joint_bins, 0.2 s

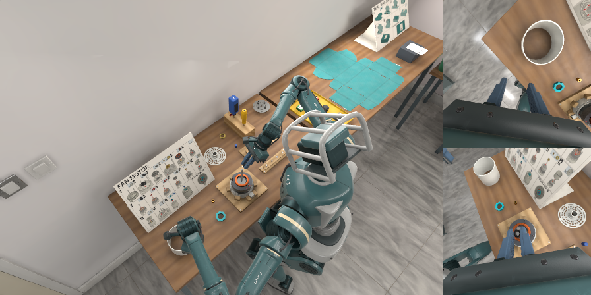R joints 102 37 -87 135 -99 64 43, 339 2 1000, 28 49 -83, 87 -50 0, 13. L joints 122 93 -110 122 -85 102 -128, 320 414 960, 0 0 -100, 39 -92 0, 43. Torso joints 338. Base. Camera -11 625 2147, 35 -46 -82, -83 -56 -4

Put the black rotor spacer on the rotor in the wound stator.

127 127 127 128 125 128 129 1 128 128 128 128 128 128 128 99 128 128 128 128
